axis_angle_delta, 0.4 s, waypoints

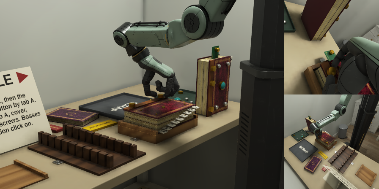R 530 172 88, 0 -1 -100, -24 -97 1, 12, tips 22 34 128, 23 78 130, 8 52 86, -13 47 76. Base. Camera -1068 545 535, 95 -18 -26, -18 -98 1

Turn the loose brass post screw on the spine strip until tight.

position: 0.1 -0.2 0.1; rotation: 0.00 0.01 1.00 25.4; gripper: 1.2; thumb: 0.0 0.0 0.1; index: 0.0 0.0 0.0; middle: 0.0 0.1 0.4; ring: 0.0 0.1 0.3
base: 0.0 0.0 0.0
